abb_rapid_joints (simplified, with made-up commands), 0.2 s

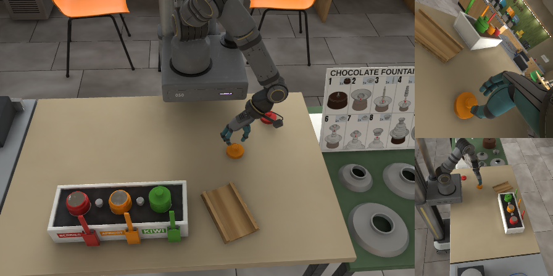R joints -13 38 32 120 125 -67 -16, 343 131 62, -1 0 -100, 17 -99 0, 33, tips 13 16 104, 18 62 105, 4 62 105. Torso joints 588. Base. Camera 1082 -38 962, -64 7 -77, 7 100 2
MoveAbsJ [-12.8,38.0,32.1,119.7,125.0,-67.3,-16.1], v10, fine, tool0;
g_MoveTo 33.4;
Set_thumb [12.7,16.3,104.5];
Set_index [17.9,62.3,105.4];
Set_middle [3.6,62.2,104.7];
Set_torso [587.6];
Set_base [0.0,0.0,0.0];

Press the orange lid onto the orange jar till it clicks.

MoveAbsJ [-12.7,38.0,32.1,119.7,124.9,-67.1,-16.2], v10, fine, tool0;
g_MoveTo 33.8;
Set_thumb [12.8,16.4,104.5];
Set_index [17.8,62.9,105.4];
Set_middle [3.6,62.3,104.7];
Set_base [0.0,0.2,0.0];
